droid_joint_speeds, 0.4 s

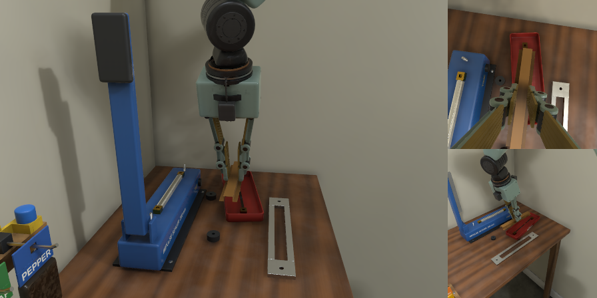R joints 14 46 105 -36 31 -72, 771 -287 98, -2 -31 -95, -100 1 1, 20. Torso joints 160. Camera 692 451 400, 13 -94 -32, -99 -14 1

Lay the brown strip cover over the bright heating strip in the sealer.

[-0.17, 0.12, -0.47, 0.30, 0.34, -0.19, 0.91, 0.000]
